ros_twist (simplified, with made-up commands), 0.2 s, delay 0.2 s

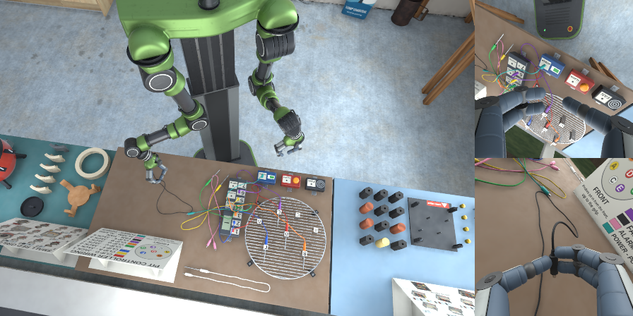R 226 -398 914, 75 6 -65, 47 -74 48, 4, tips 0 -11 125, 12 9 129, -12 11 129. L 333 222 1085, 12 -29 -95, 10 95 -28, 22, tips 0 20 130, 12 -19 131, -12 -19 130. Base. Camera 849 -165 2389, -39 12 -91, 29 96 0

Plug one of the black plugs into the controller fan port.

right_twist: {linear: {x: 0.003, y: 0.003, z: 0.001}, angular: {x: 0.00, y: 0.00, z: 0.00}}
right_gripper: {position: 0.000}
right_thumb: {thumb_x: 0.000, thumb_y: 0.000, thumb_z: 0.000}
right_index: {index_x: 0.000, index_y: 0.000, index_z: 0.000}
right_middle: {middle_x: 0.000, middle_y: 0.000, middle_z: 0.000}
left_twist: {linear: {x: 0.003, y: 0.004, z: -0.002}, angular: {x: 0.00, y: 0.00, z: 0.00}}
left_gripper: {position: 0.023}
left_thumb: {thumb_x: 0.000, thumb_y: 0.000, thumb_z: 0.000}
left_index: {index_x: 0.000, index_y: 0.000, index_z: 0.000}
left_middle: {middle_x: 0.000, middle_y: 0.000, middle_z: 0.000}
cmd_vel: {linear: {x: 0.001, y: 0.002}, angular: {z: 0.00}}
